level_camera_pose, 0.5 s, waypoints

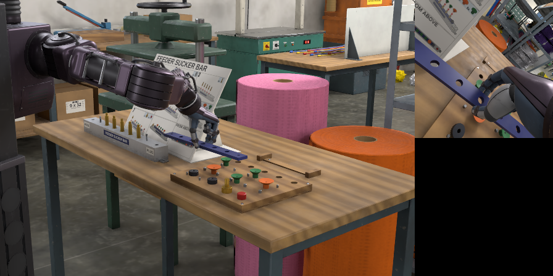R -12 452 1559, 0 100 0, 78 0 62, 25, tips 13 21 104, 20 58 105, 6 58 105, -9 35 47, -18 35 43. Base. Camera 550, 0 27 96, 100 0 0
R497613640500600500578500562025t500500500i500500500m500500500r500500500l500500500 B500500500

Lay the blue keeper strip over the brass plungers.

R469608683500600500578500562010t502520494i499489497m499490496
